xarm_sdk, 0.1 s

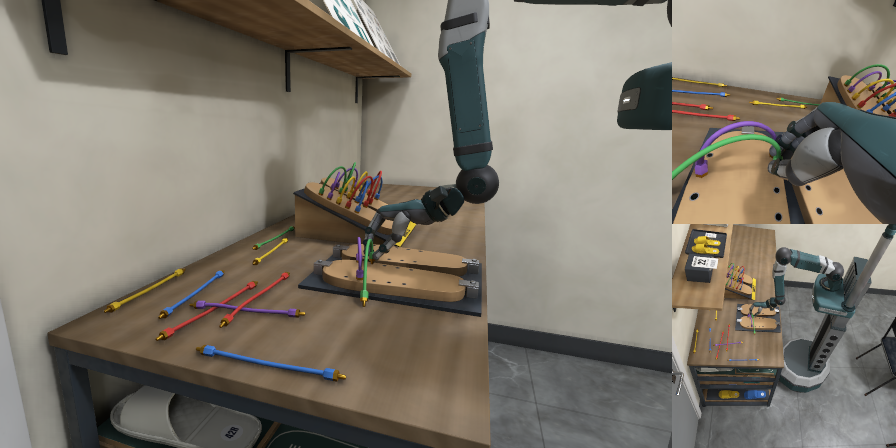R 532 112 55, 32 42 -85, 93 -33 19, 4, tips 16 38 124, 24 56 125, 6 58 126. Base. Camera 219 822 307, 48 -84 -25, -87 -50 1
arm.set_servo_cartesian([532.0, 111.6, 54.7, 167.1, -29.4, 77.0])
arm.set_gripper_position(33)
arm.move_thumb(15.5, 38.3, 124.1)
arm.move_index(24.3, 56.3, 125.2)
arm.move_middle(6.1, 57.7, 125.6)
base.move(0.0, 0.0, 0.0)

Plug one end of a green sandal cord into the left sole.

arm.set_servo_cartesian([532.2, 111.0, 50.7, 168.4, -30.6, 75.4])
arm.set_gripper_position(0)
arm.move_thumb(17.5, 61.3, 114.1)
arm.move_index(21.3, 45.3, 121.2)
arm.move_middle(5.1, 45.7, 119.6)
base.move(-0.1, 0.0, 0.0)
